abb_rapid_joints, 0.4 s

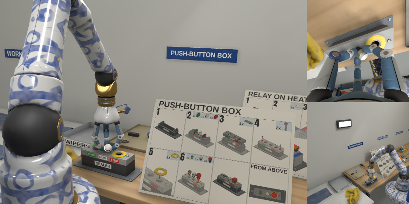R joints -22 26 -19 117 13 39 143, 461 38 86, 0 0 -100, -86 -51 0, 20, tips 0 -10 145, 22 11 146, -18 9 146. Torso joints 580. Base. Camera -380 -376 468, 93 28 -23, 29 -96 3
MoveAbsJ [-21.8,26.3,-19.4,116.9,13.4,39.1,143.0], vmax, fine, tool0;
g_MoveTo 20.4;
Set_thumb [0.0,-9.8,145.2];
Set_index [21.7,11.4,146.1];
Set_middle [-18.1,9.1,146.0];
Set_torso [580.2];
Set_base [0.0,0.0,0.0];

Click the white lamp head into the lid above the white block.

MoveAbsJ [-21.1,28.3,-18.6,117.2,14.5,37.0,142.0], vmax, fine, tool0;
g_MoveTo 4.2;
Set_thumb [0.0,0.4,139.3];
Set_index [4.5,3.0,138.4];
Set_middle [-1.7,1.0,137.3];
Set_base [0.1,-0.1,0.0];
